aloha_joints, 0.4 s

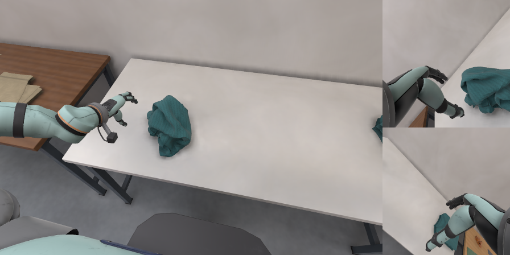R joints -50 99 93 101 142 -114 52, 304 -470 1386, 0 0 -100, 100 0 0, 81, tips 13 -10 103, 18 89 104, 3 90 105. L joints 53 92 -86 131 1 -48 120, 428 304 1027, 39 -7 -92, -91 14 -40, 70, tips 13 2 104, 18 -80 105, 4 -81 105. Torso joints 363. Base. Head 12 52. Camera 78 15 1486, 58 13 -80, 21 -98 -1
[0.931, 1.601, -1.508, 2.288, 0.013, -0.834, 2.089, 0.87, 0.013, 0.002, 0.104, 0.018, -0.080, 0.105, 0.004, -0.081, 0.105, -0.864, 1.735, 1.632, 1.762, 2.473, -1.992, 0.916, 1.00, 0.013, -0.010, 0.103, 0.018, 0.089, 0.104, 0.003, 0.090, 0.105, 0.363, 0.000, 0.000, 0.000, 0.210, 0.909]

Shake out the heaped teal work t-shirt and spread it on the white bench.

[0.772, 1.514, -1.481, 2.165, -0.244, -0.811, 2.215, 0.87, 0.013, 0.002, 0.104, 0.018, -0.080, 0.105, 0.004, -0.082, 0.105, -0.864, 1.735, 1.631, 1.762, 2.473, -1.992, 0.915, 1.00, 0.013, -0.010, 0.103, 0.018, 0.089, 0.104, 0.003, 0.090, 0.105, 0.363, 0.000, 0.000, 0.000, 0.209, 0.908]
